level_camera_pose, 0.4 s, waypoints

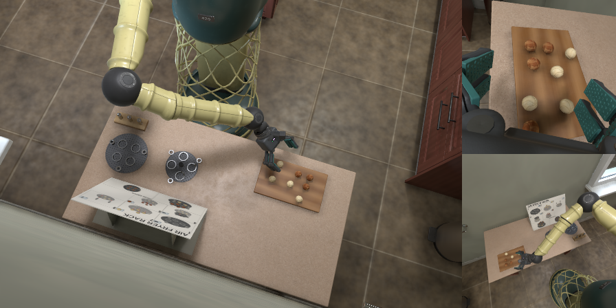R 263 1337 433, 62 63 -47, -61 0 -80, 112. Camera 1442, 3 95 32, 100 -3 0
R566834358562563453439500420112

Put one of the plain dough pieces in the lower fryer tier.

R566835359563562453439501420112
